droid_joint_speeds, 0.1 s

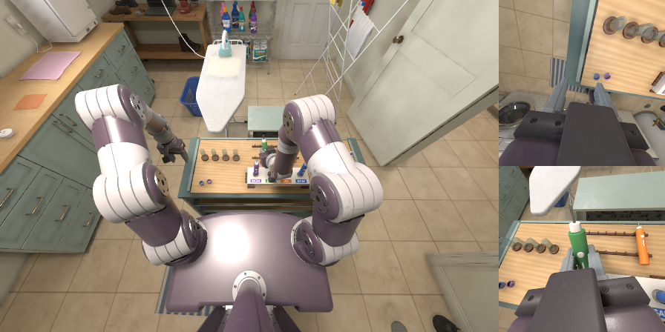R joints -17 23 45 115 4 -56 0, 471 -76 189, 79 18 -59, 23 -97 1, 25. L joints 21 23 33 91 0 33 -21, 426 328 189, 0 0 -100, 0 -100 0, 52. Torso joints 845. Base. Head 0 60. Camera 9 1 854, 50 0 -87, 0 -100 0

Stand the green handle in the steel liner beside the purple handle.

[-0.17, 0.14, 0.49, -0.07, 0.38, -1.19, 0.11, 0.79, 0.00, 0.00, 0.00, 0.00, 0.00, 0.00, 0.00, 0.45, 0.000, 0.000, 0.000, 0.00, 0.00, 0.00]
